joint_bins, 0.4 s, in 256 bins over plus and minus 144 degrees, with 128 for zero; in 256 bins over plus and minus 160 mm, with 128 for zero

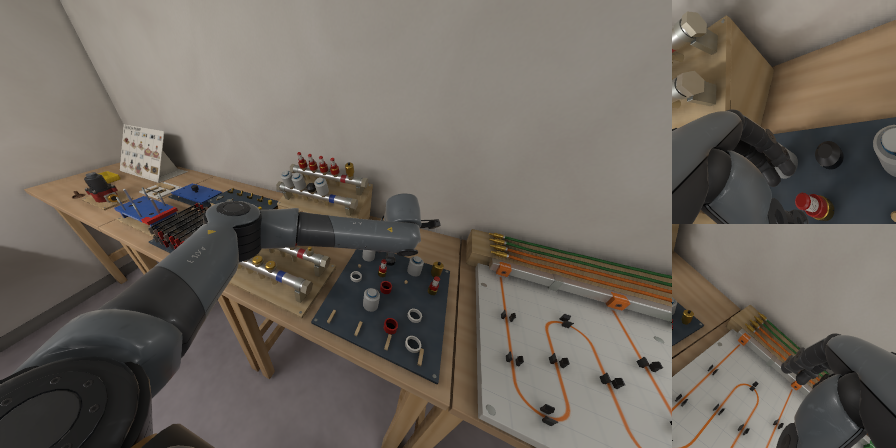R joints 75 138 -42 133 121 -69 27, 402 -365 403, -1 0 -100, 100 0 -1, 96, tips 17 -13 122, 29 106 123, 6 107 125, -18 107 121. L joints 76 41 -79 89 54 -84 98, 667 82 98, -9 -4 -99, -86 -50 10, 33, tips 17 -22 123, 26 -71 125, 6 -72 125, -13 -40 67. Torso joints 664. Base. Head 22 36. Camera 132 33 576, 75 30 -58, 37 -93 0

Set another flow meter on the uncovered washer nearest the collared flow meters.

128 128 128 128 128 128 128 255 128 128 128 128 128 128 128 128 128 128 128 128 128 128 127 128 128 129 129 90 128 128 128 128 128 128 128 128 128 128 128 128 130 128 128 128 128 128
